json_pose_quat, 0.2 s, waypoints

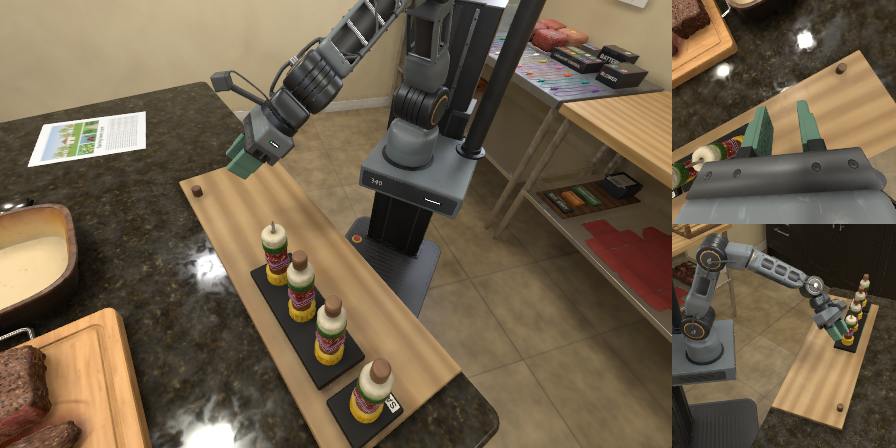R 559 -198 197, 47 -54 -70, -75 -66 0, 32. Base. Camera 908 151 552, -62 -27 -74, -45 89 5
{"arm": {"position": [0.559, -0.198, 0.197], "rotation": [0.159, 0.840, -0.382, 0.352], "gripper": 0.032}, "base": [0.000, 0.000, 0.000]}

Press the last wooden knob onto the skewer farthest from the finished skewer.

{"arm": {"position": [0.552, -0.255, 0.180], "rotation": [0.173, 0.824, -0.415, 0.345]}}
